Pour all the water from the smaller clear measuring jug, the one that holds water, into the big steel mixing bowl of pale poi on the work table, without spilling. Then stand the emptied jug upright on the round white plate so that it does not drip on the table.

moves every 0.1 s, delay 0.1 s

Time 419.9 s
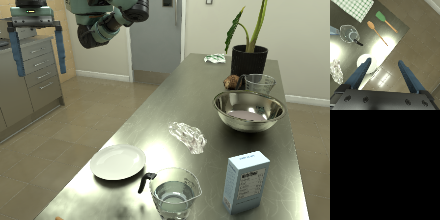C527 R431551392505597475403499474080e481518452

hold
R501501500500499500500
R502502500500498501500
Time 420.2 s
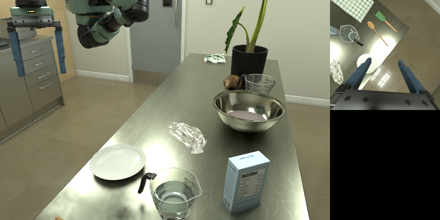C527 R431551392505597475403498474080e481518452

R506505502501495503500
R511508503502491505500
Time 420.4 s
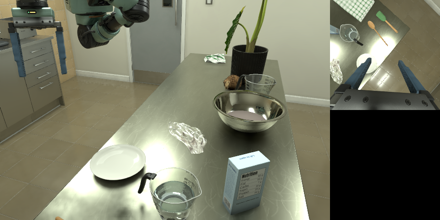C527 R431552392504597476404497472080e481518452

R515512504503488506500
R517514504504485507500
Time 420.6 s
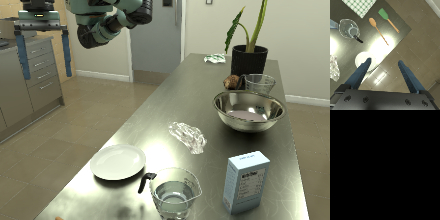C527 R434554393502597478407494464080e484520454

R517515504504484508500
R517514505503485508500
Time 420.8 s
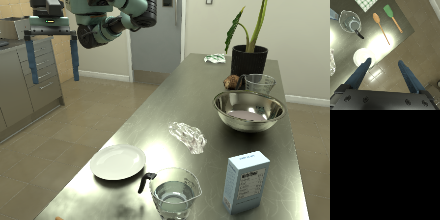C527 R438557394499598481412490453080e487523455

R518514505503485508500e515511514
R518514504503484508500e514510514
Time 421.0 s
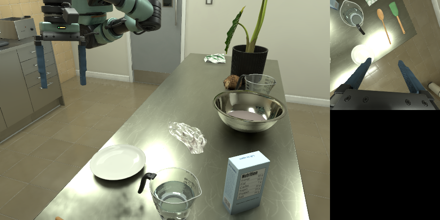C527 R442560395495598483419486443080e490526458

R517514504504484508500e513512513
R517515504504485508500e513514514
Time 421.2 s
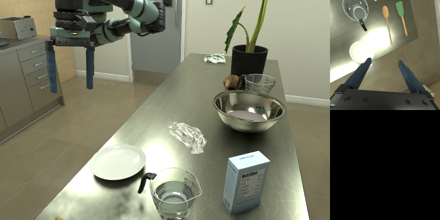C527 R446564396491598484428482433080e493528461

R517515503503485508500
R517514504503484508500
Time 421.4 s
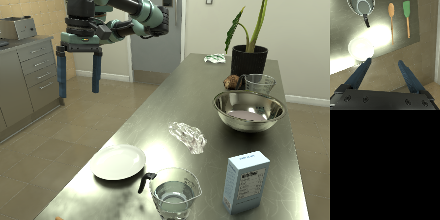C527 R450567396486598485438480425080e496531464

R518514504504484508500
R518515503504485508500
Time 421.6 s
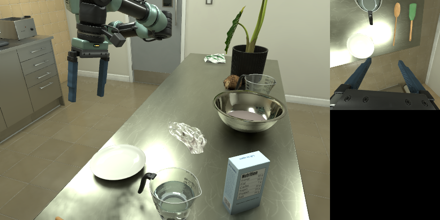C527 R454570398482597486449478417080e499535467

R517514503503485508500
R517514503503484508500e508511515
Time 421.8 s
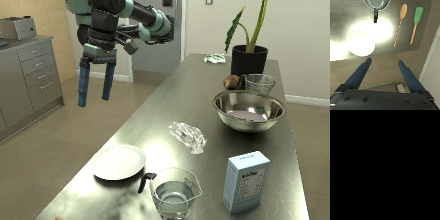C527 R458574398477596486460478411080e501538470

R517514503504484508500
R517514503504485508500
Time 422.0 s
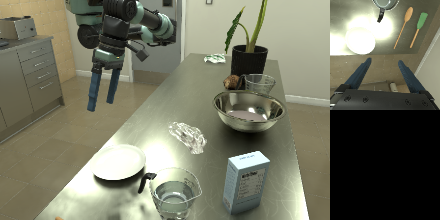C527 R462577399472595486477479405080e503543475

R517515503503485508500
R517515503503484507500
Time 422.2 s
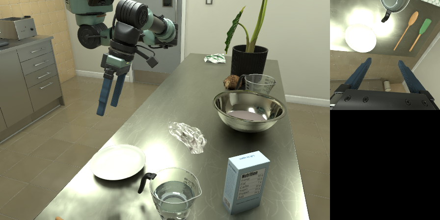C527 R465580400468594485486480403080e504544477

R517515503503484507500
R517515502504485508500e504512516
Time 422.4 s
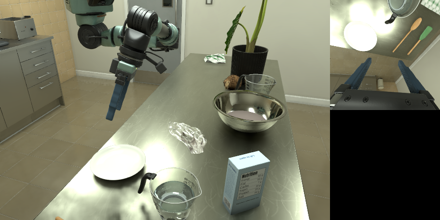C527 R469583400465592483499481402080e505548480

R517514502504485508500
R518514502503484508500
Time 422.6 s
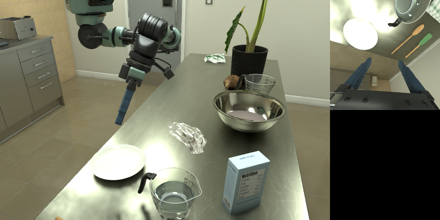C527 R473587401461590481512485402080e506551484

R518515502503484508500
R517515502503485508500
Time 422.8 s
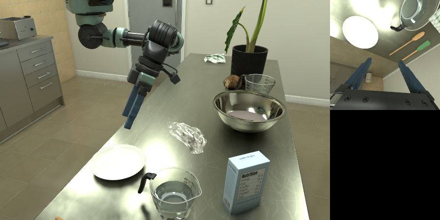C527 R477590401458588478525488404080e507554487

R517515501504485508500
R517515501504484508460e500511512
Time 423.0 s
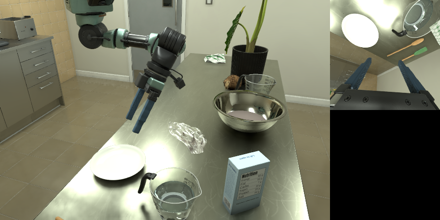C527 R481593402455586475537493407080e507557490

R517516501503484507460e500510513
R517516501503485507460e500509512
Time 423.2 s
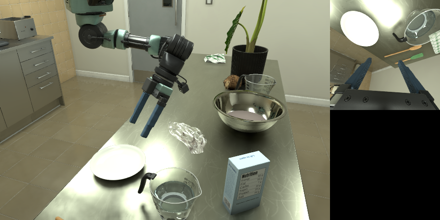C527 R485598402453583471551499414065e507561493

R516516501504485508464e499511510
R516515501504484508500
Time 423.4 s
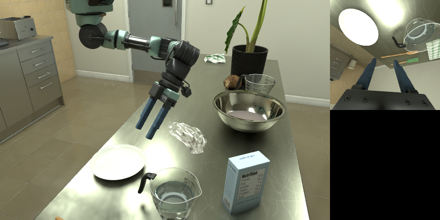C527 R488600402452582469558503419044e507562495

R516516501503484508500
R516517500503485508500
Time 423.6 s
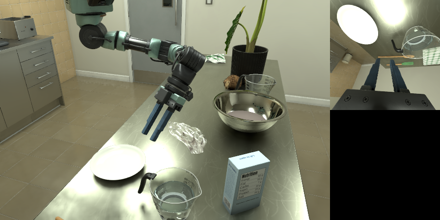C527 R492604402451580465568509427029e506565497

R516518499504485508500
R514519498504484507500
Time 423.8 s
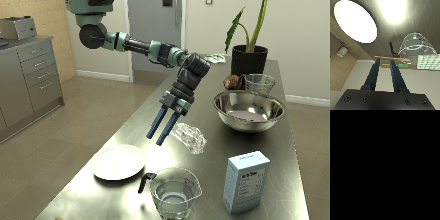C527 R495608402450577461575516435029e506568498

R511518497503485507500
R507517496502487507500e497509505
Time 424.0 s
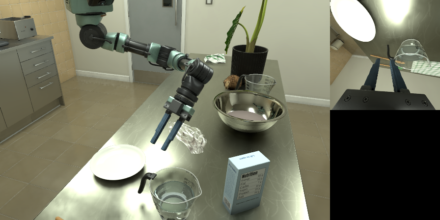C527 R498612402451576457581522446029e505571500

R504513496502490505500
R501507497501494502500
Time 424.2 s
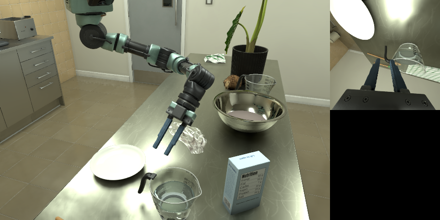C527 R500616401451574454584527454029e504573501

R500503499
R500501500
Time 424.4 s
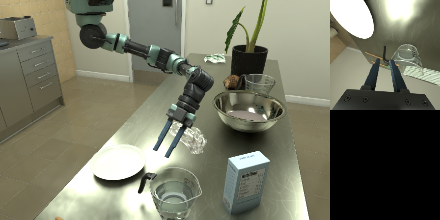C527 R500617400452573452586528457029e504574501

R500500500500500500500
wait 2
R499501499
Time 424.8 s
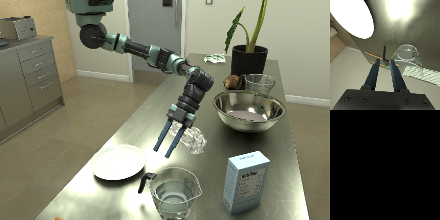C527 R500617400452573452586528457029e504574501

R498504498
R494511495
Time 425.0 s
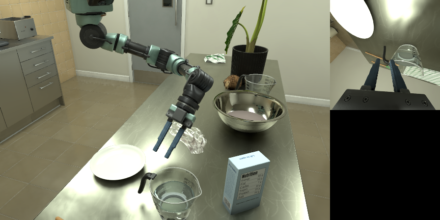C527 R499617400452573452586528457029e504574501

R488519491
R483525487500501500500
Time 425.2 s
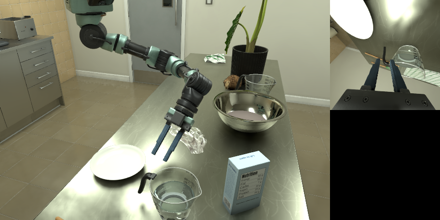C527 R498620399452573452586528457029e503575500

R482527485
R483526485
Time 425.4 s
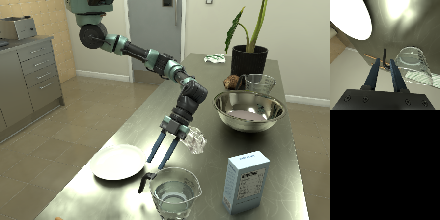C527 R494626396451573453585528456029e502578498

R486522487500500500500e496507488
R488518489
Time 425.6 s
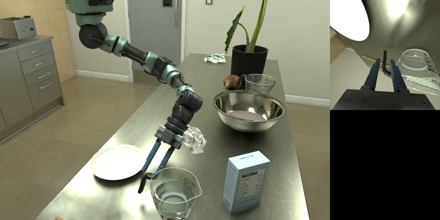C527 R490632392451573453585529456029e500581495

R490515490
R492513492
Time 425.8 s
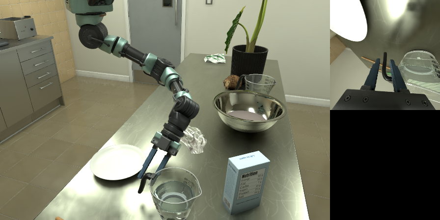C527 R488635390451573453585529456029e500582493

R493511493
R495508495
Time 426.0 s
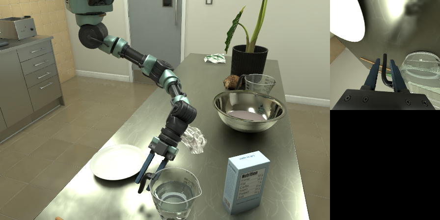C527 R486638388451573453585529456029e499584491

R497504497
R498502499
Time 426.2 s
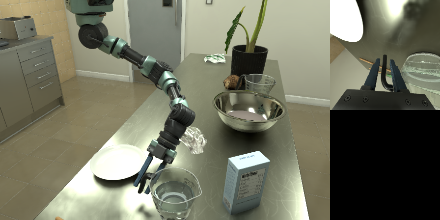C527 R485640387451573453585529456029e498585490

hold
R500500500
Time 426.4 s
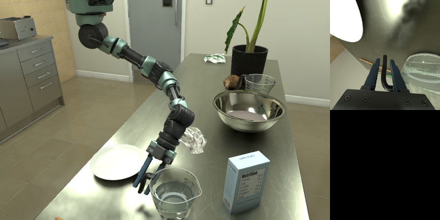C527 R485640387451573453585528456029e498585490

R500499500500500500471
hold
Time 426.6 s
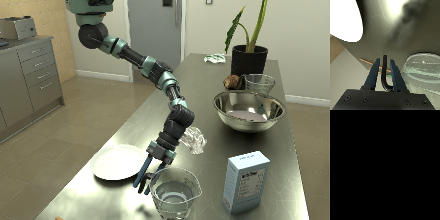C527 R484640387451573453585528456020e498585490

hold
hold
